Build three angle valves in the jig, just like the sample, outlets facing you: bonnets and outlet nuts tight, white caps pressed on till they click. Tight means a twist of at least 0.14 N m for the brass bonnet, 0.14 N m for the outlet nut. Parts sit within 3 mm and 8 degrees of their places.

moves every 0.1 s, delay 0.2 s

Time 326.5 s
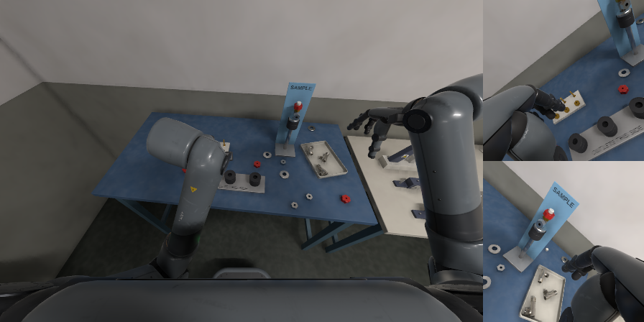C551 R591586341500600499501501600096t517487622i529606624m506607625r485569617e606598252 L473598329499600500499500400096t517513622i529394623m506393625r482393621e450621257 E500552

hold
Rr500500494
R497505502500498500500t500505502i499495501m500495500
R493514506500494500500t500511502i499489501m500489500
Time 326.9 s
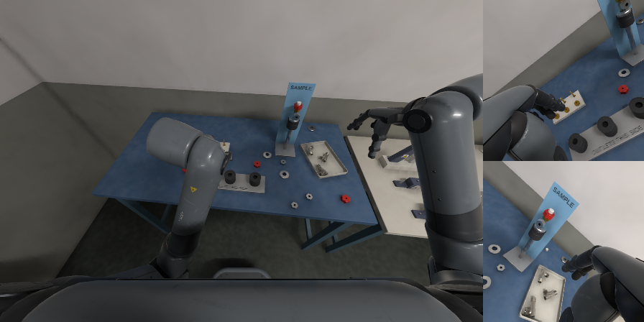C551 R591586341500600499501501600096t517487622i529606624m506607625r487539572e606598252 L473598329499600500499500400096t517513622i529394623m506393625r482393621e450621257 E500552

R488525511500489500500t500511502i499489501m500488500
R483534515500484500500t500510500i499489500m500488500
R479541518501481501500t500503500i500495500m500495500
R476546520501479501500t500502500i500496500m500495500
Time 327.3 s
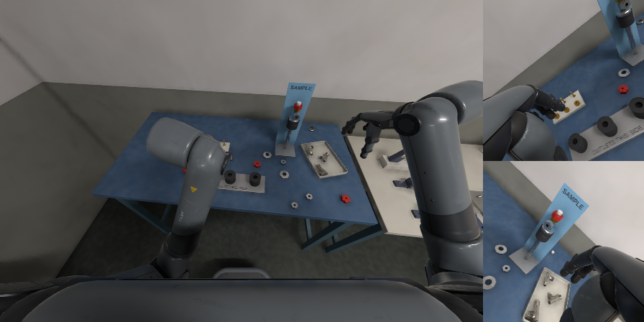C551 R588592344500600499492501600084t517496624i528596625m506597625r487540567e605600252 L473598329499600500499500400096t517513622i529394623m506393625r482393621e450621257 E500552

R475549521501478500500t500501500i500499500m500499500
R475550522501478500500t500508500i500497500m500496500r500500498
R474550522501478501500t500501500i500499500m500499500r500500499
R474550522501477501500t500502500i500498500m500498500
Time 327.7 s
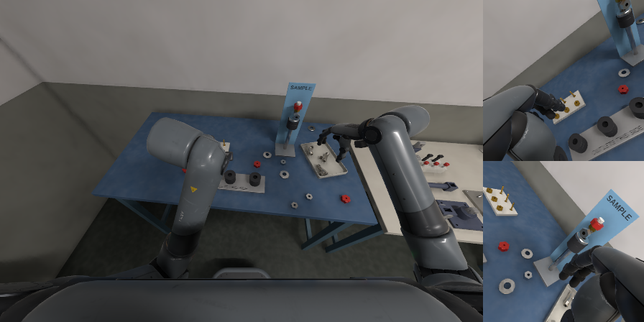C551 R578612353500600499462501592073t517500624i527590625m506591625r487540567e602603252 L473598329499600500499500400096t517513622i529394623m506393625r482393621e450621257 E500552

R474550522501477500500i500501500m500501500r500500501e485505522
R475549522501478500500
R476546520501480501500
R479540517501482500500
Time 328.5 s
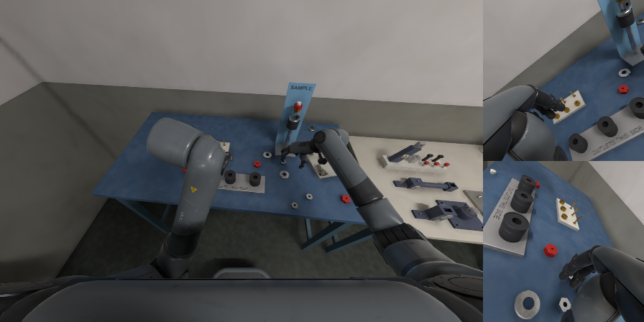C551 R559652370500600500416500554069t517504624i527589625m506590625r487540567e591605271 L473598328499600500499500400096t517513622i529394623m506393625r482393621e450621257 E500552

hold
hold
hold
R497504497
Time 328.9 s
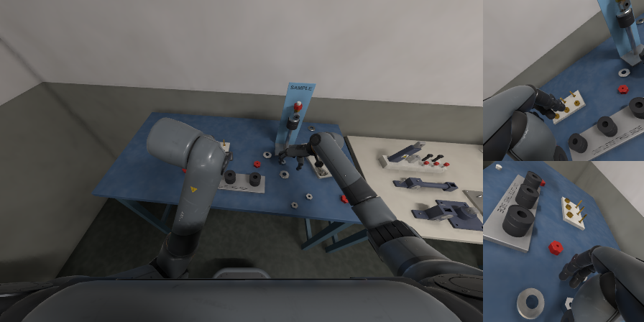C551 R558656371500600500414500552069t517504624i527589625m506590625r487540567e589605272 L473598329499600500499500400096t517513622i529394623m506393625r482393621e450621257 E500552

R494510494
R492515491
R492518490500500501500
R493519492
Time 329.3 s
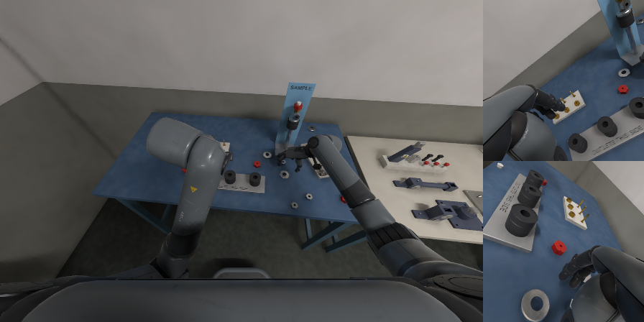C551 R557659369500600500414500552069t517504624i527589625m506590625r487540567e589606271 L473598329499600500499500400096t517513622i529394623m506393625r482393621e450621257 E500552

R495520495
R497517497
R498512499
R499506500
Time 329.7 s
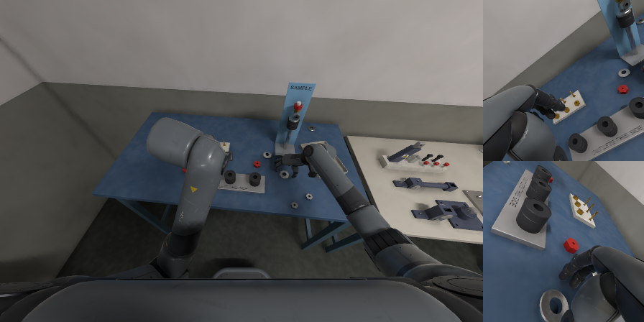C551 R554668366499600500414499552069t517504624i527589625m506590625r487540567e587608268 L473598329499600500499500400096t517513622i529394623m506393625r482393621e450621257 E500552

hold
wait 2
R501501500t500505500i500495500m500494500
R501500500t500511500i499489500m500489500
R500499500t500511500i499489500m500488500
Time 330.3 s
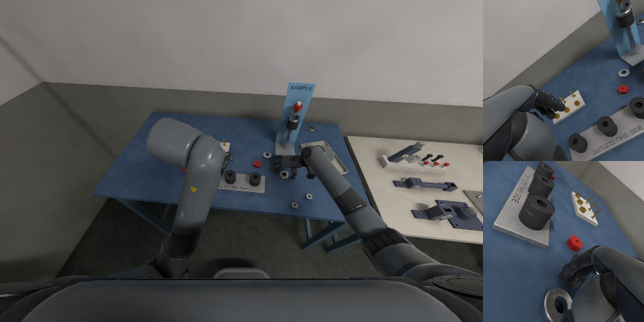C551 R554669366500600500414500552070t517503624i527589625m506590625r487540567e586609269 L473598329499600500499500400096t517513622i529394623m506393625r482393621e450621257 E500552

Rt500511500i499489500m500488500
Rt500510500i500495500m500495500
Rt500509500i500495500m500495500
Rt500500499i500499500m500499500
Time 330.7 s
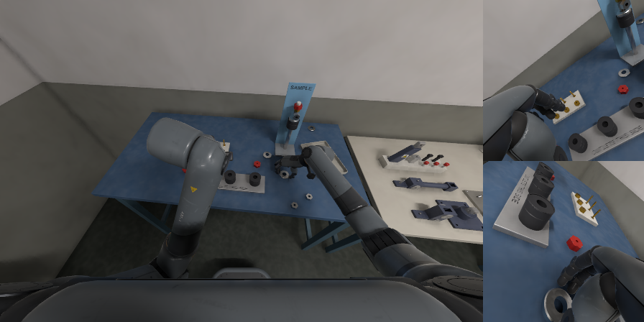C551 R554669366499600500414499552048t517513624i526578625m506577625r487540567e586609268 L473598329499600500499500400096t517513622i529394623m506393625r482393621e450621257 E500552

Rt500504499i500496499m500495498r500500498
Rt501509499i500494499m500493498r500500497
Rt501511499
Rt501514498i499493499m500492499r500500497
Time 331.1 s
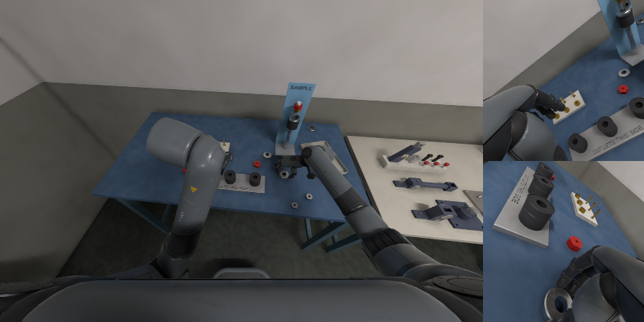C551 R554669366499600500414499552042t517516623i526574625m506574624r487540566e586609268 L473598329499600500499500400096t517513622i529394623m506393625r482393621e450621257 E500552

Rr500500497
R500499500i499493499r500500497 L498500501
R500492500t501509499i500495500m500494499r500500497 L488502505e485501504
R499483500r500500497 L476504511500499500500e477501505
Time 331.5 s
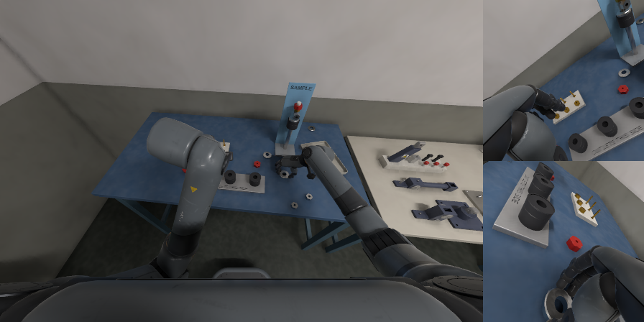C551 R554669366499600500414499552040t517516624i526573624m506573625r487540562e586609268 L473598329499600500499500400096t517513622i529394623m506393625r482393621e450621257 E500552

R492474499m500494498 L462506518e478500503
R484467499500501500500t500510499r500501498 L452508523500499500500e467498503
R474461498500502500500 L446509526e449495504
R464458498500503500500 L442509528501498500500e447492503
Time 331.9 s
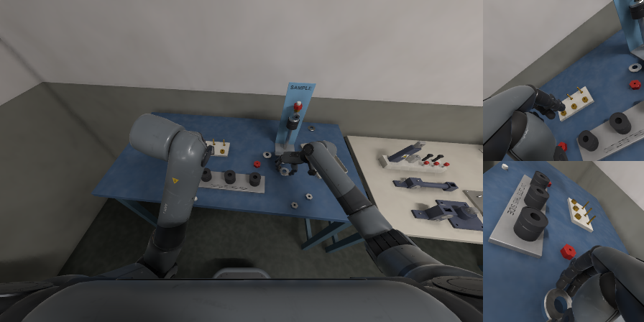C551 R551661366499600501415499552041t517516624i526573625m506573625r487540559e587608268 L460600335499600500500500400096t517513622i529394623m506393625r482393621e442621259 E500552

R454464497500504500500t501512498i500494498m500494498r500501499 L440509529e462492501
R447472497500504501500t501514498m500493498 L440509528e476493502
R443482497499504501500t501515498r500501499 L441510527501499500500e482493503
R442488497500505501500r500501499 L441512526501500500500
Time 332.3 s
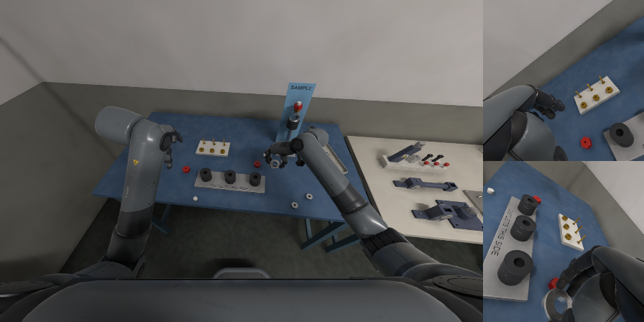C551 R534644365499600501417499556041t517516624i526572625m506573624r487542557e586609269 L435604347499600500502500400096t517513622i529394623m506393625r482393621e423618261 E500552

R440493496500505501500 L440516520500504500500
R438496496500505500500t501513498 L443520510500508500500
R438498496500505500500t501511499i500495500m500494499 L459522489501509500500
R439499496500505501500 L477521471501507500500
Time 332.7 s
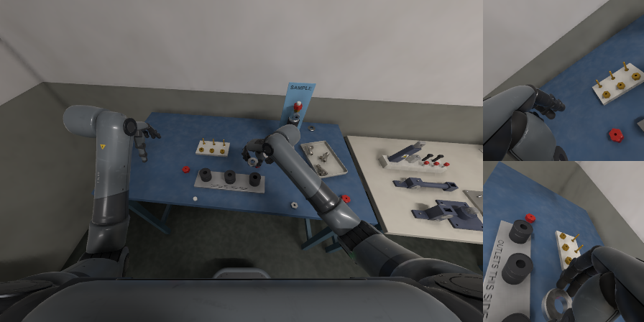C551 R508640364499600500422499562040t517516624i526572624m506573624r486543556e574612274 L409610357500600499498499400096t517513622i529394623m506393625r482393621e415615262 E500552

R439499495500504501500t501512498e474494518 L486513471501498501500
R440501494500504501500t501514498i500494499m500493498e485484528 L488505482500490501500
R441505495500504501500e487477532 L493502493500492500500
R443509496500504501500m500492498e483475531
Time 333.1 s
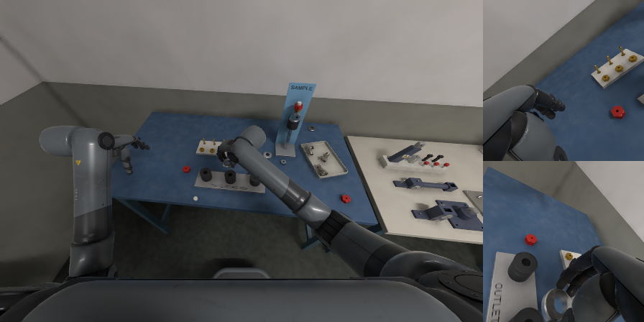C551 R481640363499600500427499568041t517516624i526573625m506573625r486543556e560611281 L398617348499600501495501400096t517513622i529394623m506393625r482393621e412616252 E500552

R452515497500504501500e480479524
R464519497500503501500e479488513
R482520498
R496519499
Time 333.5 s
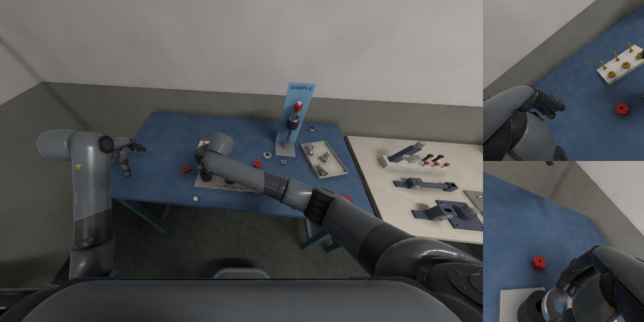C551 R458645361499600501431499573040t517516624i526572625m506573625r486543556e553601293 L397618347500600501499501400096t517513622i529394623m506393625r482393621e413617249 E500552

R502513500
Rt501510499i500496499m500494498
hold
hold
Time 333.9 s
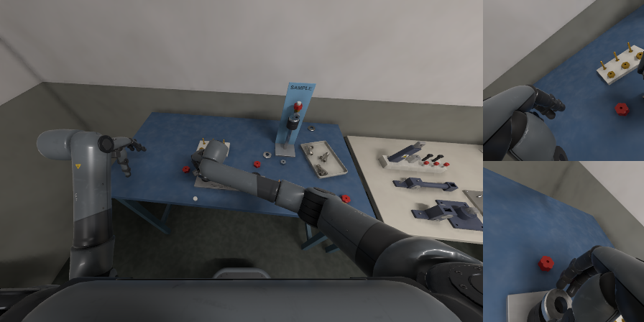C551 R455651361498600501432498573040t517516624i526572625m506573625r486543556e548601293 L397617347500600501499501400096t517513622i529394623m506393625r482393621e413617250 E500552

R501506503501501499500
R503511506501502498500
R503510504
R501507502
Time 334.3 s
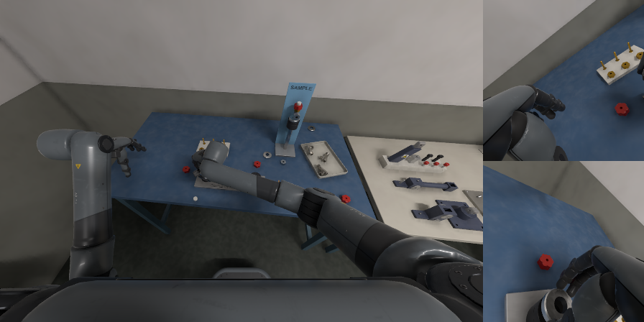C551 R456653362499600502432498574041t517516624i526573625m506573625r486543556e548601293 L397617347500600501499501400096t517513622i529394623m506393625r482393621e413617250 E500552

R500506500
R500504499
R500502499
hold
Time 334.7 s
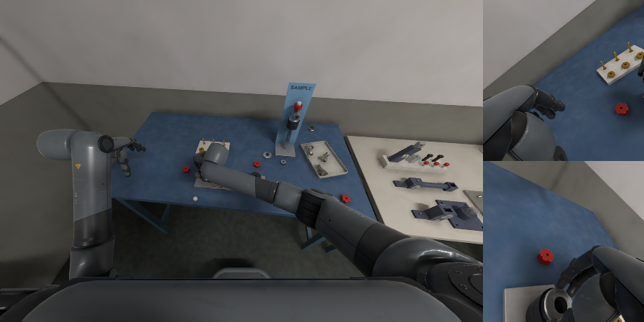C551 R456656363500600502433499574041t517516624i526573625m506573625r486543556e547601293 L397617347500600501499501400096t517513622i529394623m506393625r482393621e413617250 E500552

hold
Rt500506500i500498500m500497500 L493500492499496500500
Rt499500500i500499500m500499500 L486500483499493500500
Rt500499500i500501500m500501500 L479499475500490500500
R500499500t500499500i500502500m500502500 L474499469500487501500
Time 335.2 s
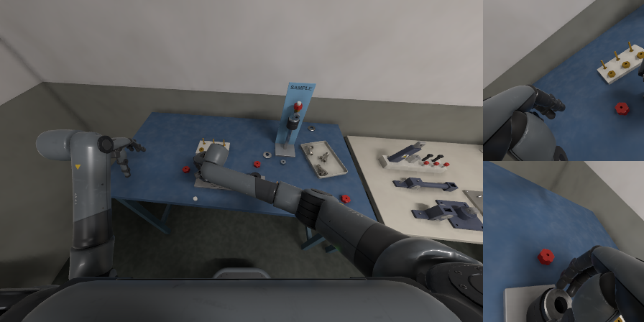C551 R456656363500600502433498574041t517515624i526573625m506573624r486543556e546601293 L396617345500600500502500400096t517513622i529394623m506393625r482393621e413617249 E500552

R500492500t500498500i500503500m500503500 L470499463500485501500
R500483500t500498500i500503500m500503500 L468500461500484500500
R501471500t500493500i501510500m500510500r500499504 L471500464499485500500
R503461499500501500500t500489500i501514500m500514500r500499505 L476499470499487501500
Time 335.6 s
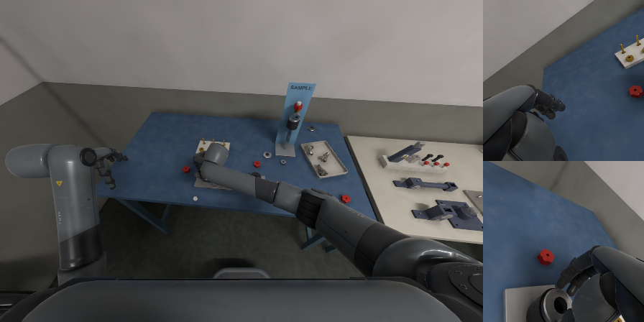C551 R456655363500600502433499574045t517513624i526575625m506575625r486543556e547601293 L385617332499600500520500402096t517513622i529394623m506393625r482393621e414618239 E500552

R513454499500502499500t500492500r500500506e518489511 L481500477499490501500
R526453498500504499500t500496500r500499505e529488511 L487500484500493500500
R542461496499506500500r500499505 L494499492
R554473495499508500500
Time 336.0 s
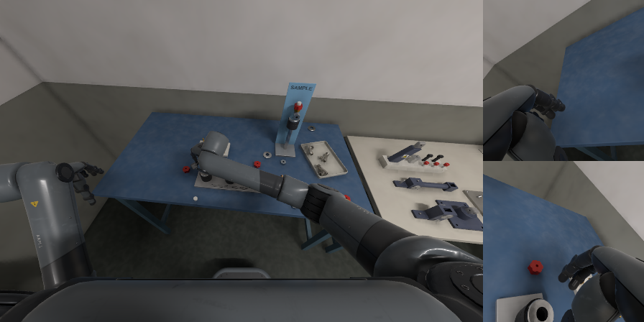C551 R458639362500600502434498575067t517504624i527588625m506588625r487542561e552598296 L374617319499600500539500408096t517513622i529394623m506393625r482393621e417619231 E500552

R560483494499509500500r500499502
R562489494499509499500t500501500 L501500500
R563493494499509499500
R563496494499510499500
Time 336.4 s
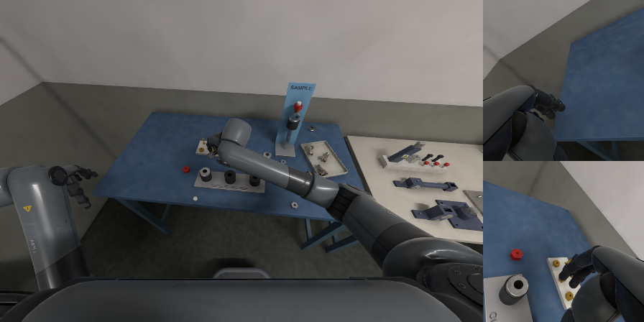C551 R479625360499600502443498582070t516503624i527589625m506590625r487541566e569599293 L372617317499600500542500409096t517513622i529394623m506393625r482393621e417619230 E500552

R563498494499510499500e543497473
R563499494499510499500e542494471
R564500494499510500500
R564500493499510500500
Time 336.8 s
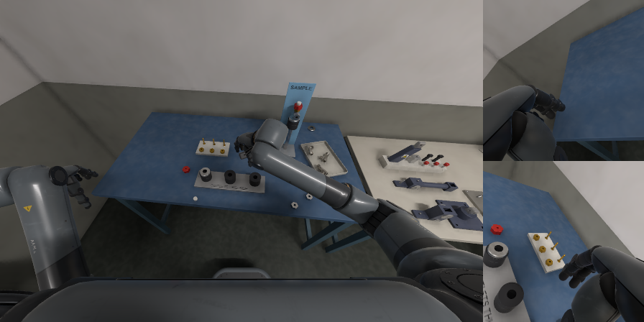C551 R507623357500600502455498589069t517504624i527589625m506590625r487540566e588599282 L372617317499600500542500409096t517513622i529394623m506393625r482393621e417619230 E500552

R563500493499509499500
R562500494499509499500
R562500494499510499500
R562499493500510499500
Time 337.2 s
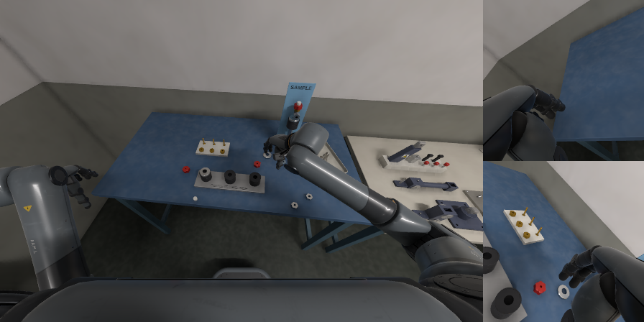C551 R534622354500600501468499595069t517504624i527589625m506590625r487540566e604595266 L372617317499600500542500409096t517513622i529394623m506393625r482393621e417619230 E500552

R563499493500509499500
R562498494499509499500
R562497494499510499500
R560495494500510499500
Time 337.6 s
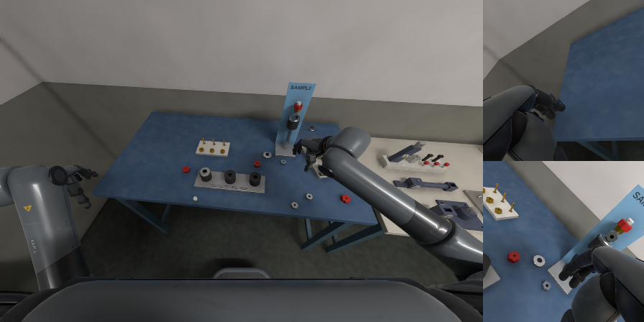C551 R562622350500600501482499598069t517504624i527589625m506590625r487540566e614588250 L372617317499600500542500409096t517513622i529394623m506393625r482393621e417619230 E500552

R554493494500508500500
R545492495499507500500e506485483
R534493497499506499500
R524495498500504499500
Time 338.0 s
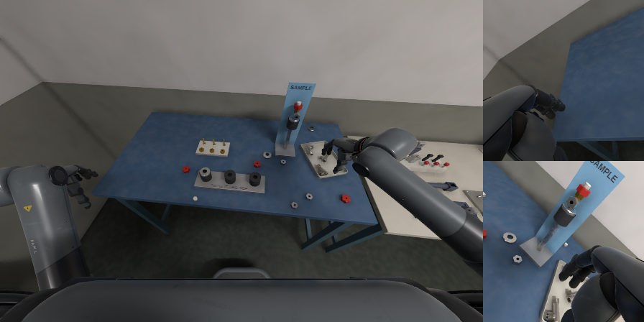C551 R588619347500600501496499600069t517504624i527589625m506590625r487540566e619581237 L372617317499600500542500409096t517513622i529394623m506393625r482393621e417619230 E500552

R512497499
hold
R500500500
hold
